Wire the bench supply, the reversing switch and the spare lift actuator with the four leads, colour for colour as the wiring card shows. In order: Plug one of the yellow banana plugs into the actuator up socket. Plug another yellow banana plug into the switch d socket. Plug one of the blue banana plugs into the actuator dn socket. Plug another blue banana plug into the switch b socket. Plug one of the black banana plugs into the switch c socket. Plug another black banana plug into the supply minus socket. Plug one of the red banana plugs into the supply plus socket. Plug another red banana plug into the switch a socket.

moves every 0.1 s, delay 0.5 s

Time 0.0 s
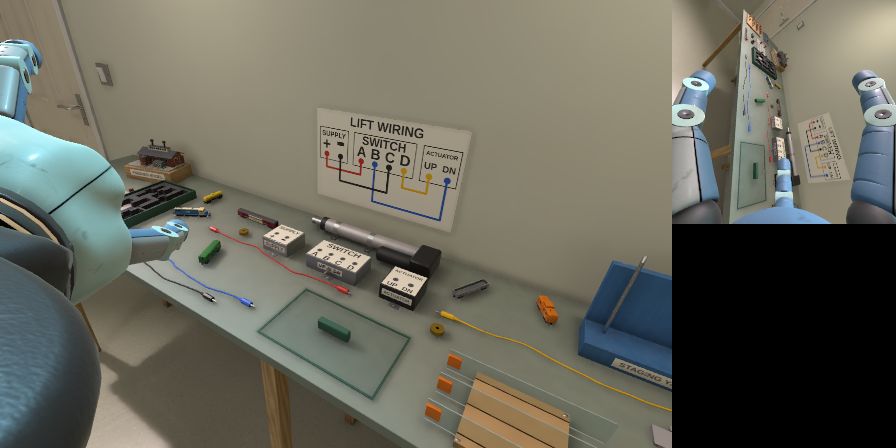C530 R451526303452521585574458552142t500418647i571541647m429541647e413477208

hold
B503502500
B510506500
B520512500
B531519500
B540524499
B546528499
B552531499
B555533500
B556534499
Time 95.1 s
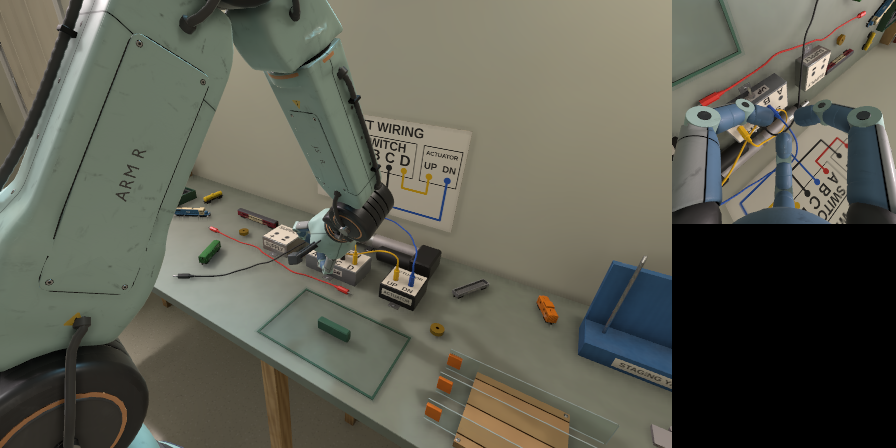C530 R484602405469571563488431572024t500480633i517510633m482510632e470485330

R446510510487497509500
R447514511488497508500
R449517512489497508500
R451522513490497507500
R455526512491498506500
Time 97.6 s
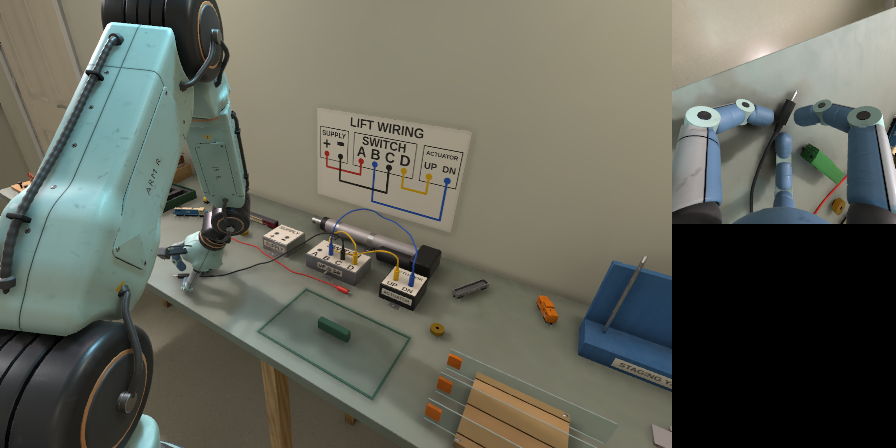C530 R412632416444580521493470595024t500480632i517510633m483510632e449504363

Rt500504500i496498500m504497500
Rt500504500i496498500m504497500
Rt500504500i496497500m504497500
Rt500504500i496497500m504497500
Rt500502498i496498497m503498497
Rt500503497i495497496m504498496
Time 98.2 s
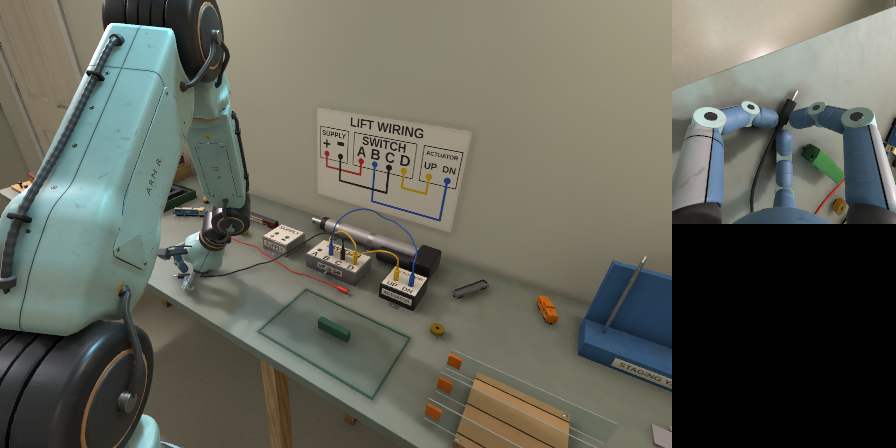C530 R412632416444580521493470595013t500485632i512507633m487508632e449504363

Rt500505497i494497496m506496496
Rt500506497i494497497m506496496
R500501500t500504498i497498499m505497497
R500501500i498499500m505496497
Rt500504498i497498499m505496496
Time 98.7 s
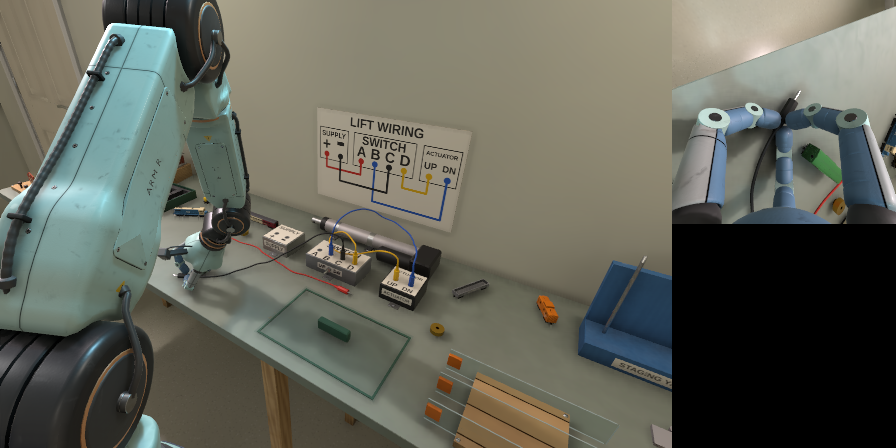C530 R412633416444580521493470595007t500487633i509505631m490506633e449504363

R500500500i496498498m506496495
R500497500t500505497i495497498m507495495
R500492500t500506496i495497497m508495494
R500486500t500507496i494497496m509494493
R500482500t500508495i493496495
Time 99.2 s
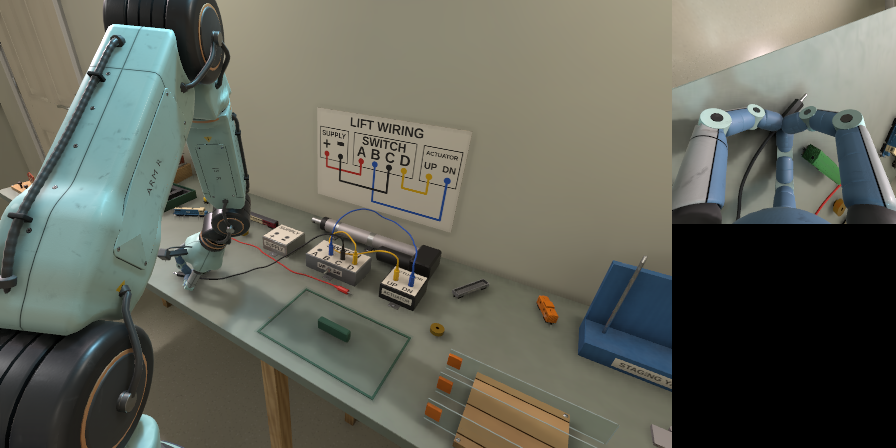C530 R412633416444580521493470595002t500490632i505503630m492506632e449505364

R500478500m510493492
R500476500t500508494i492495494m511493491
R500477500t500509493i491495493m512492490
R499481500
R499490500
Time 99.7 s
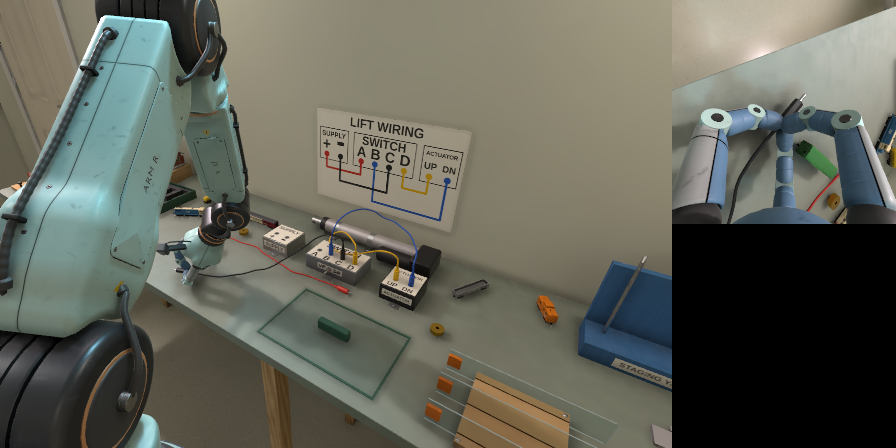C530 R412627416444580521493469595001t500490633i505503630m492506633e449501360

R500497500
hold
hold
hold
hold
